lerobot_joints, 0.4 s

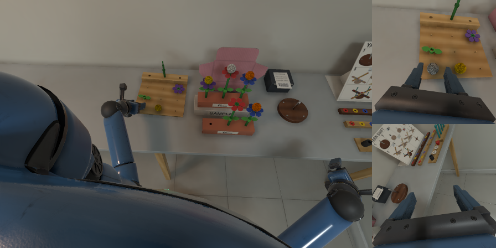R joints 30 -15 128 0 -58 -158, 453 -431 962, 71 -41 -57, -65 -70 -30, 94. L joints 41 -3 107 25 -68 144, 484 453 873, 68 8 -73, 12 -99 0, 52. Torso joints 695. Base. Camera 91 26 1604, 45 19 -87, 39 -92 0
{"right_j1.pos": 30.1, "right_j2.pos": -14.9, "right_j3.pos": 128.1, "right_j4.pos": 0.1, "right_j5.pos": -58.3, "right_j6.pos": -158.3, "right_grip.pos": 100, "left_j1.pos": 41.0, "left_j2.pos": -3.1, "left_j3.pos": 107.2, "left_j4.pos": 24.6, "left_j5.pos": -68.2, "left_j6.pos": 143.8, "left_grip.pos": 56, "t1.pos": 695.1, "forward.pos": 0.0, "left.pos": 0.0, "turn_left.pos": 0.0}

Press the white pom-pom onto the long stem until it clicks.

{"right_j1.pos": 30.1, "right_j2.pos": -14.9, "right_j3.pos": 128.2, "right_j4.pos": 0.1, "right_j5.pos": -58.3, "right_j6.pos": -158.3, "right_grip.pos": 100, "left_j1.pos": 39.2, "left_j2.pos": -0.8, "left_j3.pos": 99.4, "left_j4.pos": 24.5, "left_j5.pos": -62.3, "left_j6.pos": 143.1, "left_grip.pos": 56, "t1.pos": 695.1, "forward.pos": 0.0, "left.pos": 0.1, "turn_left.pos": 0.0}
